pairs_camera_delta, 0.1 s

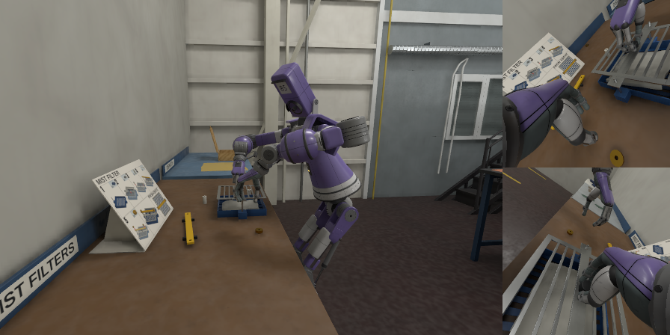R -54 104 1298, 1 98 18, -14 18 -97, 16, tips 15 30 124, 24 61 126, 6 62 125, -10 44 56. L -12 128 1038, 0 98 19, 91 8 -41, 46, tips 15 -16 124, 21 -77 125, 4 -77 126, -13 -78 122. Base. Camera 465, 0 -98 -19

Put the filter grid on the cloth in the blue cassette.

R: position x=+0 y=+4 z=+1 grip=-15 thumb thumb_x=+2 thumb_y=+17 thumb_z=-5 index index_x=-2 index_y=-10 index_z=-3 middle middle_x=+0 middle_y=-7 middle_z=-3 ring ring_x=+0 ring_y=+0 ring_z=+0 | L: position x=+0 y=+0 z=+0 grip=+1 thumb thumb_x=+0 thumb_y=+0 thumb_z=+0 index index_x=+0 index_y=+0 index_z=+0
